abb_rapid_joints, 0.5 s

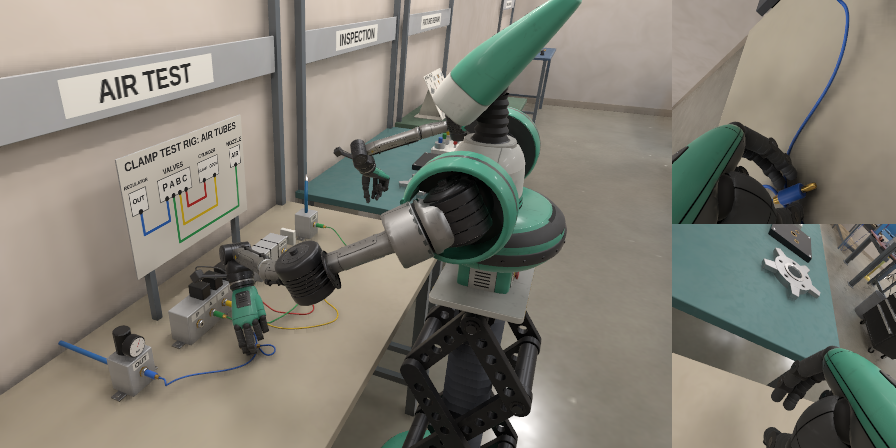R joints 88 67 -107 88 -120 94 -49, 441 -501 121, 1 -1 -100, -26 -97 1, 24, tips 15 27 124, 24 67 126, 7 66 125, -10 41 66, -22 39 59. L joints 61 24 -78 57 61 -114 154, 453 241 16, -18 -8 -98, 57 -82 -3, 21, tips 14 -28 124, 23 -65 126, 6 -64 126, -10 -40 66, -21 -39 59. Torso joints 370. Base. Camera -124 1016 798, 38 -82 -44, -90 -43 1
T_ROB_R: MoveAbsJ [87.9,67.2,-106.7,88.3,-120.3,93.6,-49.1], vmax, fine, tool0;
T_ROB_R: g_MoveTo 24.1;
T_ROB_R: Set_thumb [15.1,27.3,124.1];
T_ROB_R: Set_index [23.6,66.5,125.6];
T_ROB_R: Set_middle [6.5,66.2,125.1];
T_ROB_R: Set_ring [-10.0,40.5,66.0];
T_ROB_R: Set_little [-21.7,38.9,59.4];
T_ROB_L: MoveAbsJ [60.8,23.9,-78.3,57.0,61.5,-114.0,153.9], vmax, fine, tool0;
T_ROB_L: g_MoveTo 21.0;
T_ROB_L: Set_thumb [14.5,-28.4,124.4];
T_ROB_L: Set_index [23.3,-64.5,125.6];
T_ROB_L: Set_middle [6.4,-64.3,125.6];
T_ROB_L: Set_ring [-9.9,-40.1,66.0];
T_ROB_L: Set_little [-21.3,-38.7,59.1];
Set_torso [370.5];
Set_base [0.0,0.0,0.0];

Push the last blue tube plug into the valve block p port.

T_ROB_R: MoveAbsJ [87.8,67.1,-106.7,88.1,-120.3,93.6,-49.2], vmax, fine, tool0;
T_ROB_R: g_MoveTo 24.4;
T_ROB_R: Set_thumb [15.1,27.4,124.1];
T_ROB_R: Set_index [23.6,66.4,125.6];
T_ROB_R: Set_middle [6.6,66.1,125.1];
T_ROB_R: Set_ring [-10.0,40.6,66.1];
T_ROB_R: Set_little [-21.0,38.7,59.1];
T_ROB_L: MoveAbsJ [60.7,23.6,-78.4,56.5,61.4,-113.7,153.7], vmax, fine, tool0;
T_ROB_L: g_MoveTo 0.0;
T_ROB_L: Set_thumb [15.1,-31.4,124.4];
T_ROB_L: Set_index [23.4,-54.2,125.1];
T_ROB_L: Set_middle [6.4,-58.6,124.9];
T_ROB_L: Set_ring [-9.9,-40.1,65.8];
T_ROB_L: Set_little [-20.7,-38.9,58.4];
Set_base [-0.1,0.0,0.0];
